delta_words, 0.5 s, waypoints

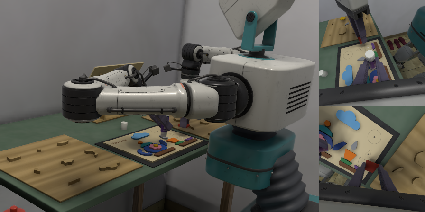R 131 412 1382, 0 100 1, 24 -1 97, 42. L 55 389 1252, 52 68 51, 70 0 -71, 23. Camera 469, 2 25 97, 100 -9 0

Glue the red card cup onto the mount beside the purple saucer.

R left 4 down 15 near 32 cw 10 close 5 L right 0 tipaway 0 close 23
